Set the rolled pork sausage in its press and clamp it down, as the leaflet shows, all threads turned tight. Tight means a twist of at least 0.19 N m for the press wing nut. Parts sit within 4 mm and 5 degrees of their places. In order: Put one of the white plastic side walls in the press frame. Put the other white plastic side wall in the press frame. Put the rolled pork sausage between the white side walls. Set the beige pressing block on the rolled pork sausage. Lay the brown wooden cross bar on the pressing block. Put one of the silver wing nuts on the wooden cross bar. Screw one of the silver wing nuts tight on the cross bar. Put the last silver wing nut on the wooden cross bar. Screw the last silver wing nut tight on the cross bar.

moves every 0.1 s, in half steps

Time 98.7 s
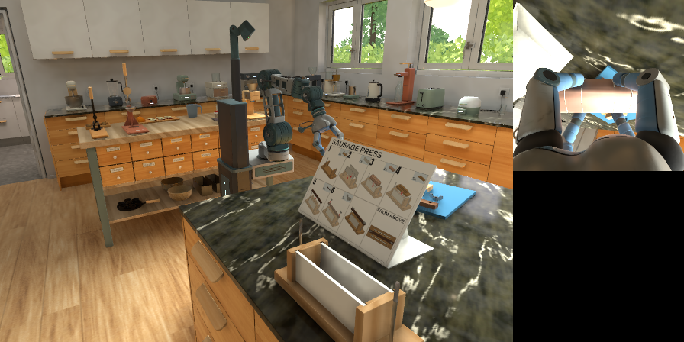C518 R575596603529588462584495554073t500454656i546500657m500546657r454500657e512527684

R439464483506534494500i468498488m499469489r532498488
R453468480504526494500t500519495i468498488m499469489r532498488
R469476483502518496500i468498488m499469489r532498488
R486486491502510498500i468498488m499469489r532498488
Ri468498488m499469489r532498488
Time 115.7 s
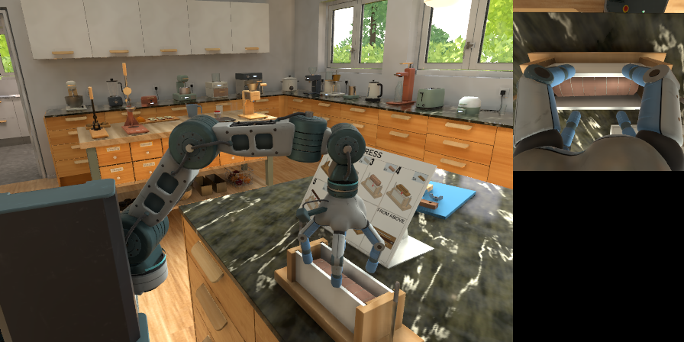C518 R545605411500600500526500596110t500436657i565500658m500565657r436500657e473539418

Rt500513500i488500500m500487500r513500500
Rt500512500i488500500m500487500r513500500
Rt500512500i488500500m500488500r512500500
Rt500512500i488500500m500488500r512500500
Rt500512500i488500500m500488500r512500500
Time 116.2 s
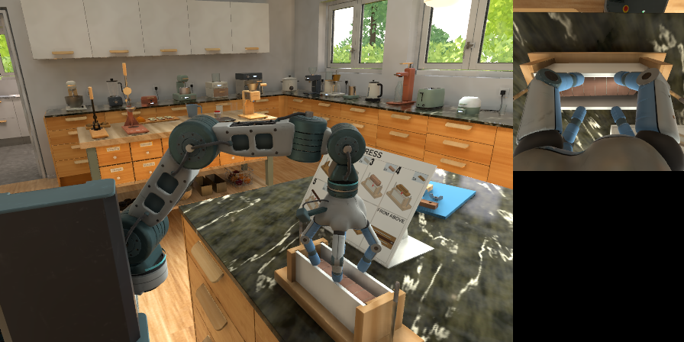C518 R545605411500600500526500596071t500456657i547500658m500546657r454500657e473539418

Rt500512500i488500500m500488500r512500500
Rt500512500i487500500m500489500r511500500
Rt500512500i487500500m500489500r511500500
Rt500512500i487500500m500489500r511500500
Rt500511500i487500500m500489500r511500500
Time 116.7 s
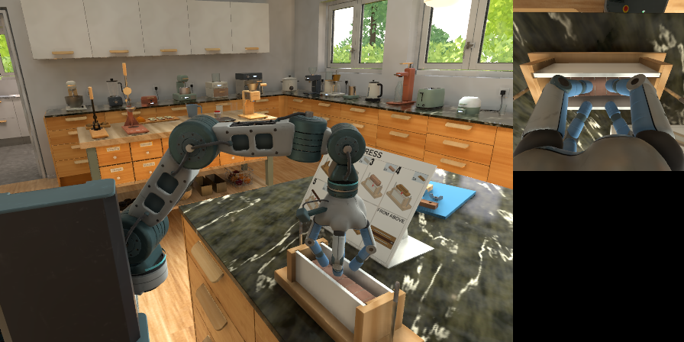C518 R545605411500600500526500596035t500475658i528500658m500529657r471500657e473539418

Rt500505500i494500500m500489500r511500500
Rt500504500i494500500m500495500r505500500
Rm500495500r504500500
Rt500503499i494500498m500497499r503500499
Rt500507497i489500495m500490496r510500496
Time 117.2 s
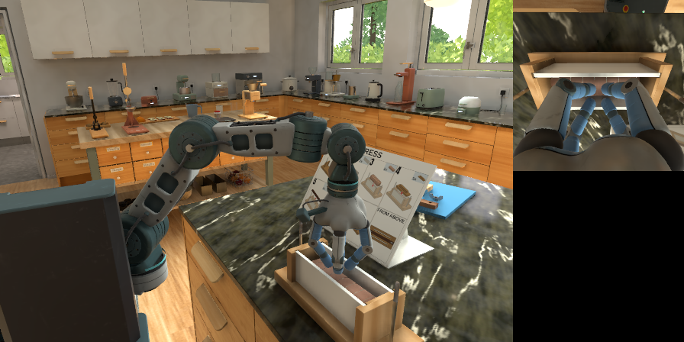C518 R545605411500600500526500596019t500481657i519500657m500520657r480500657e473539418

R500502500t500499500i499500500m500499500r501500500
R502504496t500498501i503500501
R506510492
R506518490
R506524492
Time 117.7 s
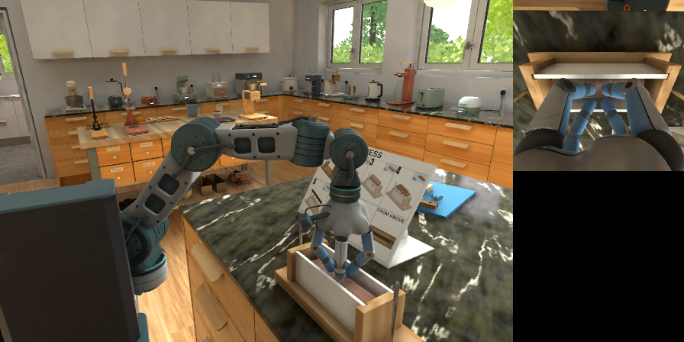C518 R546608409500600500526500596019t500481657i520500657m500519657r481500657e474540418

R502526496500498500500
R500526500
R500520500
R500514502
Ri500500501
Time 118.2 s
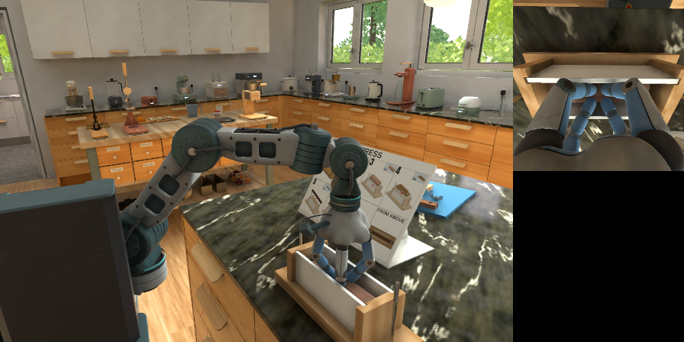C518 R546612409500600500525500597018t500481657i519500657m500519657r481500657e475540418

Rt500499501m500501501
R500510500r499500501
Rt500498501
hold
R498514504500502500500i501500501m500502501
R496516508
R496518508
R498520508t500498501
R498522508
